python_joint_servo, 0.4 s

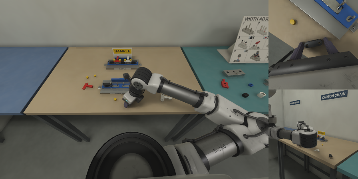R joints 82 87 -84 145 89 -81 -162, 559 -5 15, 18 20 -96, 71 -70 -1, 68. Torso joints 573. Camera 245 -5 509, 62 -4 -78, -6 -100 0
arm.servo_j([1.433, 1.525, -1.460, 2.532, 1.559, -1.409, -2.829])
arm.gripper.move(0.068)
torso.move(0.573)

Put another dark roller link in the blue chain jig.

arm.gripper.move(0.028)
